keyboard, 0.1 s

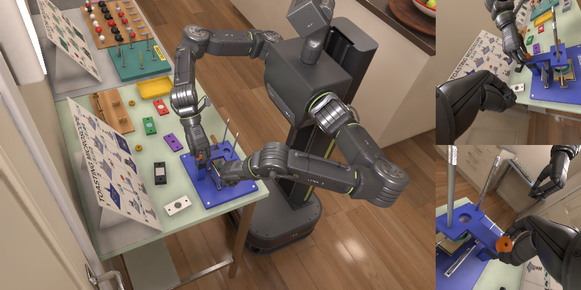R 4 901 718, -1 100 1, 48 2 -88, 27, tips 12 19 104, 20 59 106, 5 59 105, -8 33 53, -18 33 48. L 95 844 575, 0 100 0, 92 0 -39, 0, tips 12 -35 104, 20 -42 105, 5 -42 105, -8 -35 51, -18 -34 46. Base. Camera 1046, 5 76 64, 100 -6 0

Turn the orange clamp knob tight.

R> e10 x15 ring 0 0 -1
